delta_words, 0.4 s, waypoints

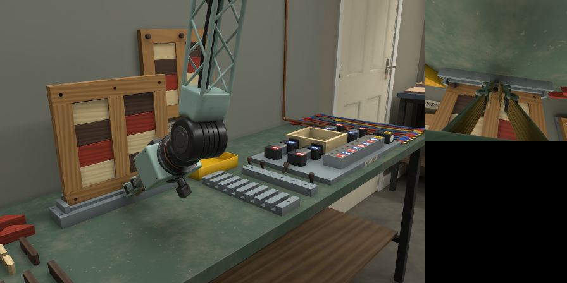R -220 378 871, -56 57 60, -74 0 -68, 14. Base. Camera 412, -1 28 96, 100 3 0

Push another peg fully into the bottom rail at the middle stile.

R left 3 up 2 away 4 tipaway 0 close 6 B500500500
